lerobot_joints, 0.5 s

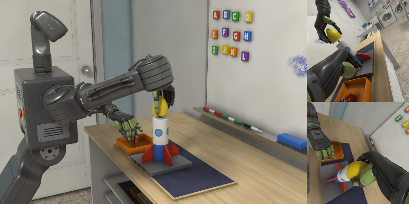R joints 119 42 -107 113 -84 49 -155, 456 -65 250, 0 2 -100, 67 74 1, 58, tips 15 9 125, 21 82 126, 4 83 126, -12 76 122, -27 78 109. L joints 37 58 -59 128 76 -28 -18, 364 50 98, 18 -46 -87, -29 82 -49, 0, tips 15 -41 124, 21 -51 126, 4 -49 125, -12 -51 122, -28 -90 109. Torso joints 426. Base. Camera -184 -1321 643, 42 87 -25, 90 -44 -1
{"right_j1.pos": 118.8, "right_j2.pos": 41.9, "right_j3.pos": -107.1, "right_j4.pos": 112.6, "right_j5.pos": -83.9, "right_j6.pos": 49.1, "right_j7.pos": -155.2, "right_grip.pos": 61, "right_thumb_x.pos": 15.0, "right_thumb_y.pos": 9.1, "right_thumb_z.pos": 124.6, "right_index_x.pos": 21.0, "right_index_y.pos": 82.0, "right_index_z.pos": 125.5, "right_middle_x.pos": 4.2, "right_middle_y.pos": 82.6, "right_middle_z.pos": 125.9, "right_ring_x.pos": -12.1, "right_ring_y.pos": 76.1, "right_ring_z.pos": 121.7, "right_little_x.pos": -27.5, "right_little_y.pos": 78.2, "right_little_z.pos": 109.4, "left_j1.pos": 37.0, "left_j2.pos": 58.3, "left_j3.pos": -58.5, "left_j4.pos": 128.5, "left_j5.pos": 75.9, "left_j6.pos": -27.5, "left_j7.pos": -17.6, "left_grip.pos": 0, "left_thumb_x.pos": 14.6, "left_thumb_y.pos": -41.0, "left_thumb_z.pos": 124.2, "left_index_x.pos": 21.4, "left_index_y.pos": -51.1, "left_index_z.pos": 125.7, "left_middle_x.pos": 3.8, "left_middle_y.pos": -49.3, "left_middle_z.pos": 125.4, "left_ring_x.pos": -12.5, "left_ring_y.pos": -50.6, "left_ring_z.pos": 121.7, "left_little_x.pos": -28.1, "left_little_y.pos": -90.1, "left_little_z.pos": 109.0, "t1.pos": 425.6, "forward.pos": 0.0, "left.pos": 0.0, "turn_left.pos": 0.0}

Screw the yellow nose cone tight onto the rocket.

{"right_j1.pos": 117.8, "right_j2.pos": 42.0, "right_j3.pos": -107.7, "right_j4.pos": 113.1, "right_j5.pos": -85.6, "right_j6.pos": 48.1, "right_j7.pos": -154.4, "right_grip.pos": 46, "right_thumb_x.pos": 15.2, "right_thumb_y.pos": 24.2, "right_thumb_z.pos": 123.5, "right_index_x.pos": 21.0, "right_index_y.pos": 73.8, "right_index_z.pos": 124.4, "right_middle_x.pos": 4.6, "right_middle_y.pos": 76.6, "right_middle_z.pos": 125.2, "right_ring_x.pos": -12.1, "right_ring_y.pos": 75.4, "right_ring_z.pos": 121.6, "right_little_x.pos": -27.4, "right_little_y.pos": 78.0, "right_little_z.pos": 109.4, "left_j1.pos": 37.0, "left_j2.pos": 58.3, "left_j3.pos": -58.5, "left_j4.pos": 128.5, "left_j5.pos": 75.9, "left_j6.pos": -27.5, "left_j7.pos": -17.6, "left_grip.pos": 1, "left_thumb_x.pos": 14.9, "left_thumb_y.pos": -44.1, "left_thumb_z.pos": 123.4, "left_index_x.pos": 21.1, "left_index_y.pos": -47.8, "left_index_z.pos": 124.7, "left_middle_x.pos": 3.9, "left_middle_y.pos": -48.9, "left_middle_z.pos": 125.2, "left_ring_x.pos": -12.6, "left_ring_y.pos": -50.6, "left_ring_z.pos": 121.7, "left_little_x.pos": -27.7, "left_little_y.pos": -90.3, "left_little_z.pos": 109.0, "t1.pos": 425.6, "forward.pos": 0.0, "left.pos": -0.1, "turn_left.pos": 0.0}
